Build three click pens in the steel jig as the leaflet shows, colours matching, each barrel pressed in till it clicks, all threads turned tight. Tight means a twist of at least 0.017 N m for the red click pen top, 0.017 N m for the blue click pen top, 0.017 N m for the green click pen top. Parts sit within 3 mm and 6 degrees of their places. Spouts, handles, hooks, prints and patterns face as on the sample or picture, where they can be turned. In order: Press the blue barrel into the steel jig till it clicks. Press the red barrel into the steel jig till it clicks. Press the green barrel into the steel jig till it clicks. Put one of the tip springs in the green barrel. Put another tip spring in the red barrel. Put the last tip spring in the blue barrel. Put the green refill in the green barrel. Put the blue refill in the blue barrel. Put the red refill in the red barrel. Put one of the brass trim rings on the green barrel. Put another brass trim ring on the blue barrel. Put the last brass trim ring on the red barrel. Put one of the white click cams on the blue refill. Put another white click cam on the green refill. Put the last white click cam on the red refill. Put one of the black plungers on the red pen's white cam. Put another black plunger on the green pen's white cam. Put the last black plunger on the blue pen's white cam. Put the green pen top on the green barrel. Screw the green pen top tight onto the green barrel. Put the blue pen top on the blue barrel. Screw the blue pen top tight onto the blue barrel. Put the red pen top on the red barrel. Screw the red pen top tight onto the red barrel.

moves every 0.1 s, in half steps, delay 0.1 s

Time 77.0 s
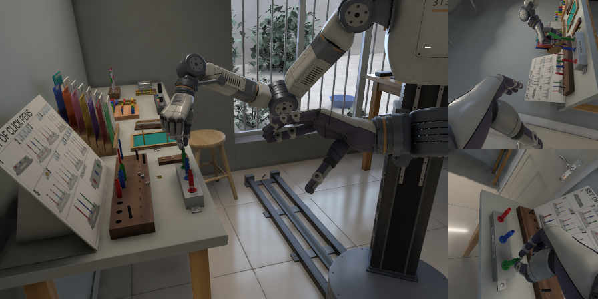C523 R467585467496600496467495406003t515533624i516559625m506544569r490541561l478540555e543569519 L526560381417552481547549427096t515512623i521394624m504394625r487393622l472396602e655551389

Rt500499500i500503500m500500502r500499503l501499503
R500486500m500500502r500499503
R498462500m500500502r500500502l500500502
R485444506500506500500m500500502r500500502
R462440517502514498500t500499500m500500502l500500501
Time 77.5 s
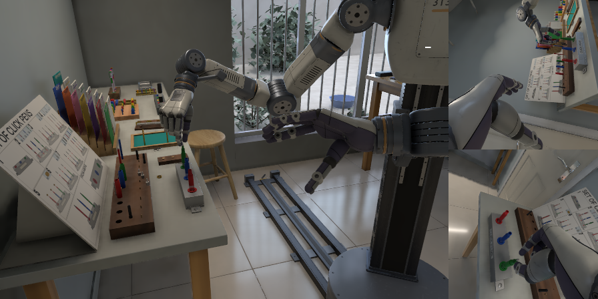C523 R466579467496600495466494406005t515532624i516562625m507544572r490541565l478539559e541567519 L526560381417552481547549427096t515512623i521394624m504394625r487393622l472396602e655551389

R435454529502522498500m500500502
R416476535502528498500
R410496536502532498500
R412502536502532500500
R412500536502534500500
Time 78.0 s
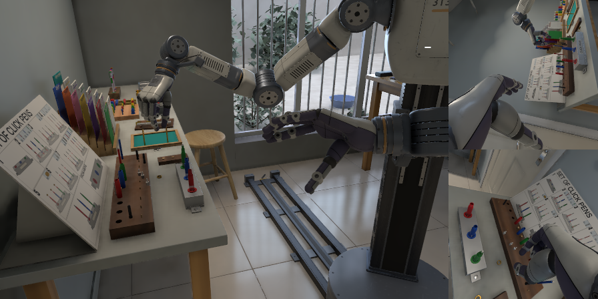C523 R446573475498600497445497417006t515531624i516562625m507544574r490540566l479539559e530558518 L526560381417552481547549427096t515512623i521394624m504394625r487393622l472396602e655551389

R414500535502534500500
R412500536502534498500
R408502536502532498500
R410506536502530500500
R416518533502526500500
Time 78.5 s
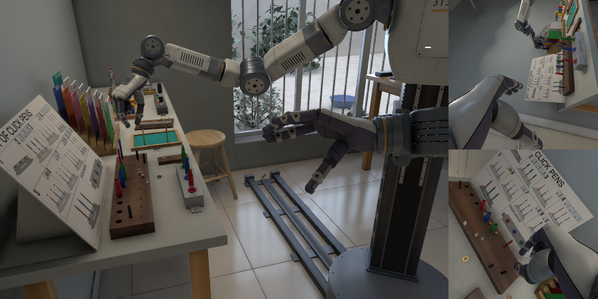C523 R424573484500600499424499435006t515531624i516562625m507544574r490540566l479539559e518546513 L526560381417552481547549427096t515512623i521394624m504394625r487393622l472396602e655551389

R437532526502520500500
R460542517502512502500
R483540508
hold
hold
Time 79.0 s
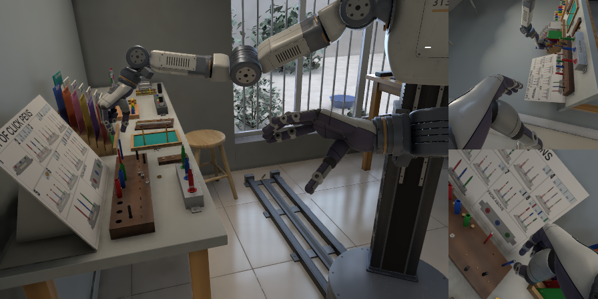C523 R415581489500600500418500443006t515531624i516562625m507544574r490540566l479539559e514540510 L526560381417552481547549427096t515512623i521394624m504394625r487393622l472396602e655551389

hold
hold
R500520498
R498536498
R500538500
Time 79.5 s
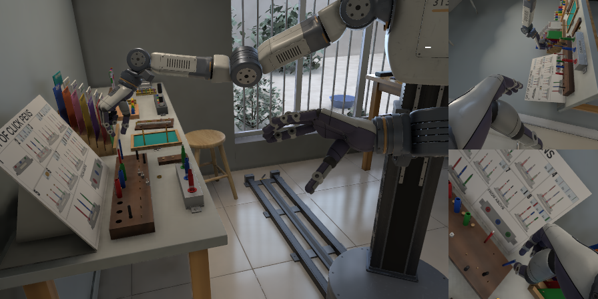C523 R415583488500600500418500443006t515531624i516562625m507544574r490540566l479539559e514541509 L526560381417552481547549427096t515512623i521394624m504394625r487393622l472396602e655551389

R498524500
R500514500
R500504500
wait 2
Rt500504500i500495500
hold
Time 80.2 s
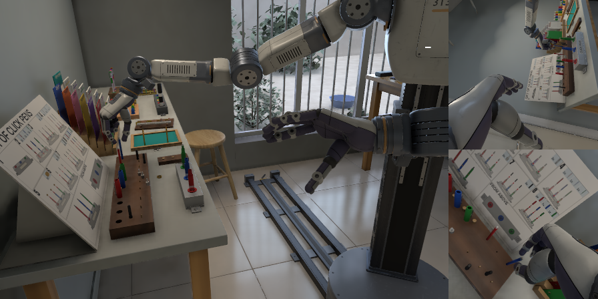C523 R415588488500600500418500443006t515531624i516562625m507544574r490540566l479539559e514542508 L526560381417552481547549427096t515512623i521394624m504394625r487393622l472396602e655551389

Ri500495500
Rt500503500
Rt499500500i500498499
Rt500503499i501495498m500500498r500500498l500500499
Rt500499500i500499500m499500500r499500500l501500500
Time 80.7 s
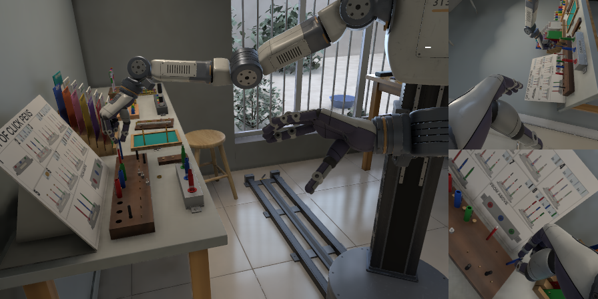C523 R415588488500600500418500443000t515536624i516556625m507544574r490540566l479539559e514542508 L526560381417552481547549427096t515512623i521394624m504394625r487393622l472396602e655551389

Rt500503499i500497499m500500499r500500499l500500499
R500490500m500500498r500500498l500500498
R500474500m500500497r500500497
R502450500i500498500m500500497l501500497
R504428498500496500500m500500497r500501498
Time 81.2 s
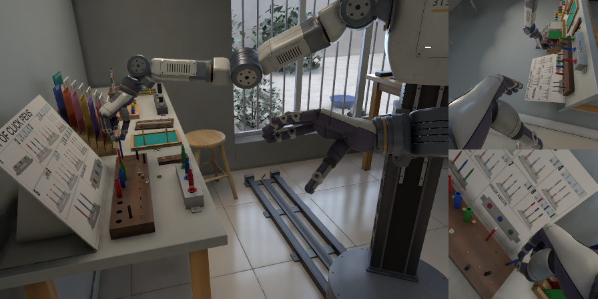C523 R414586488500600500418500443000t515536624i516554624m506544571r490540563l478539557e514541509 L526560381417552481547549427096t515512623i521394624m504394625r487393622l472396602e655551389

R519420488500490500500r500501498l500501498
R543426470498482500500t501502500
R567448455498476500500
R580470445498472500500t501503500
R587488440498470500500i500497499
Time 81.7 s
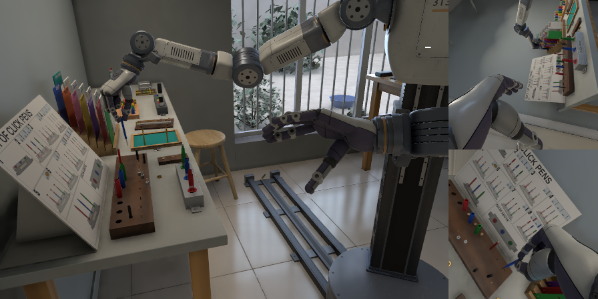C523 R424568482499600499426498433000t515536624i516554625m506544568r490541561l478540555e518546513 L526560381417552481547549427096t515512623i521394624m504394625r487393622l472396602e655551389

R589494438498468500500
R591494436498466498500t500504499i501496499
R589494436498466498500
R591494436498466498500
R589494438498468500500
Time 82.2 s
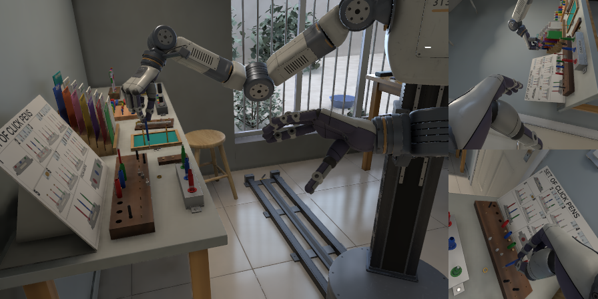C523 R446566467498600498447497415000t515537624i517554625m506544568r490541561l478540555e526556514 L526560381417552481547549427096t515512623i521394624m504394625r487393622l472396602e655551389

R587494438498472500500t500502499i500498499l501500501
R583494441498476498500m500500501r500500501
R576494446498482498500i500499500
R561496456498490498500t500503499i500497499
R541498471498494498500t500504499
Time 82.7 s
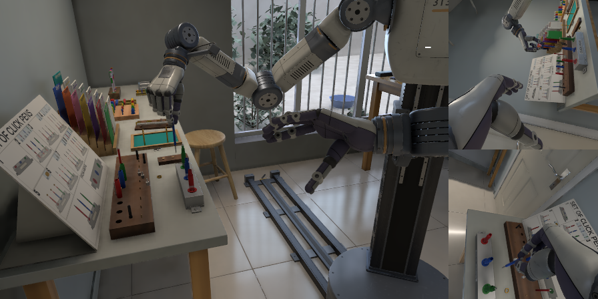C523 R465564454498600497465496407000t515536624i516555625m506544569r490541561l479540555e530561513 L526560381417552481547549427096t515512623i521394624m504394625r487393622l472396602e655551389

R518498486i501496498
Rm500500499r500500499
hold
Rl500500499
R500502500
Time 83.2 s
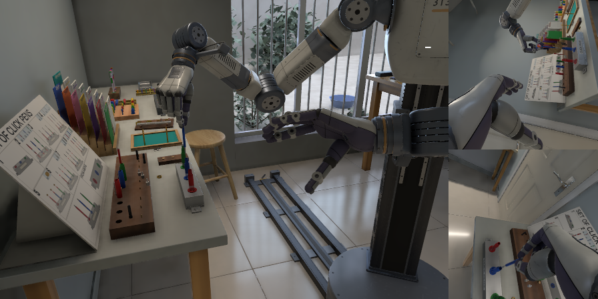C523 R470564450499600496467496406000t515537624i517554625m506544569r490541561l479540556e531563512 L526560381417552481547549427096t515512623i521394624m504394625r487393622l472396602e655551389

R500506502
R502512502
R502522502
R500532500
R500538500
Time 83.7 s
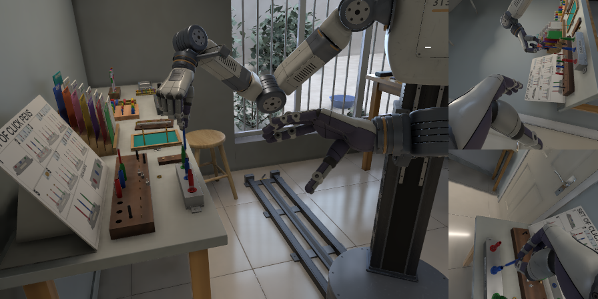C523 R471566450499600496467496406000t515537624i517554625m506544568r490541561l479540555e533564513 L526560381417552481547549427096t515512623i521394624m504394625r487393622l472396602e655551389

R500538500
R500526500
hold
Rt502504499
hold
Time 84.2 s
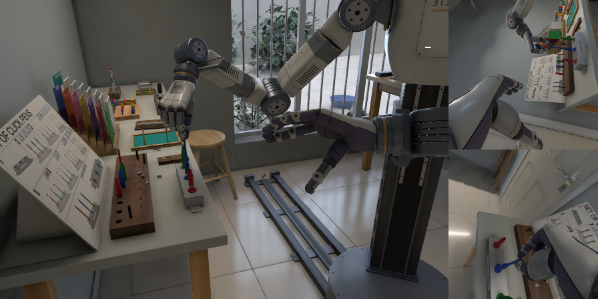C523 R471573450499600496467496406000t515537624i517554625m506544568r490541561l479540555e536566513 L526560381417552481547549427096t515512623i521394624m504394625r487393622l472396602e655551389

hold
R500520500
R500540500
R500552500
R500548500
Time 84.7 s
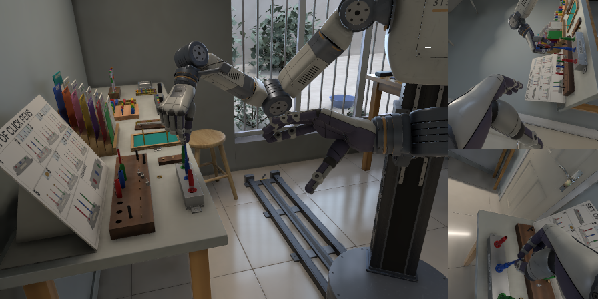C523 R471578450499600496467496406000t516537624i517554625m506544568r490541561l479540555e538568513 L526560381417552481547549427096t515512623i521394624m504394625r487393622l472396602e655551389

R500540500
R500530500
R500516500
hold
hold
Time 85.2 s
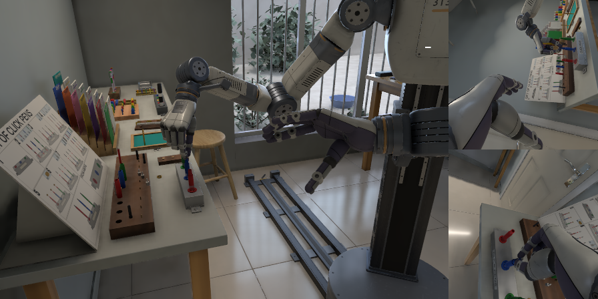C523 R471586450499600496467496406000t516537624i517554625m506544568r490541561l479540555e541570513 L526560381417552481547549427096t515512623i521394624m504394625r487393622l472396602e655551389

R500500500t500503500i500498500
Rt500501500i500499500
Rt500499500i500501500
Rt500497499i500503499
Rt500496500i500504500
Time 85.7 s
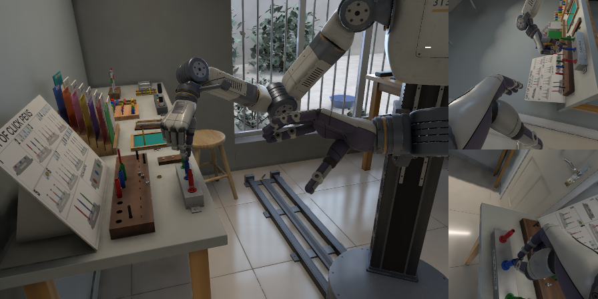C523 R471586450499600496467496406000t516536624i517555625m506544568r490541561l479540555e541570513 L526560381417552481547549427096t515512623i521394624m504394625r487393622l472396602e655551389

hold
Ri499504500m500500502r500500502l500500502
Ri499503500r500499503l500499503
R500496500t499499500i499503500m500500502r500499504
R498476500m500500502r500500502l501499503e491496493
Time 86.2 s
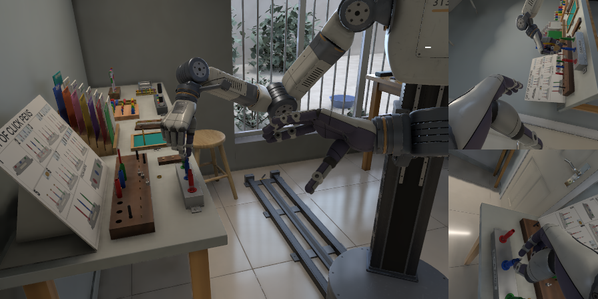C523 R471586450499600496467496406005t516532624i516560625m506544570r490540563l478540557e541570513 L526560381417552481547549427096t515512623i521394624m504394625r487393622l472396602e655551389

R492454503500502500500m500500502r500500502l500500502
R465456513502508500500m500500502
R435474525502512500500i500501500m500500502l500500501
R412492534502518498500r500500501
R406502536502520498500
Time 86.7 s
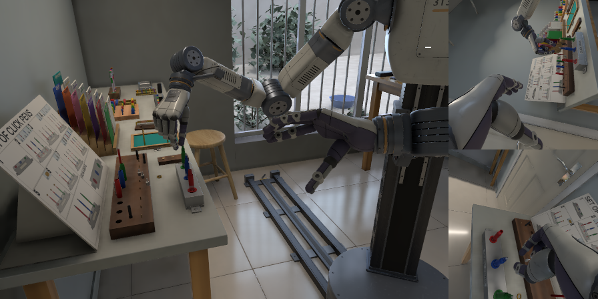C523 R464578452499600497463496407006t515532624i516562625m506544573r490540565l478539559e535566512 L526560380417552481547549427096t515512623i521394624m504394625r487393622l472396602e655551389

R404504537502524500500m500500501
R406504536504524501500
R404504537504526501500
R404506537502524500500
R410508534502520500500
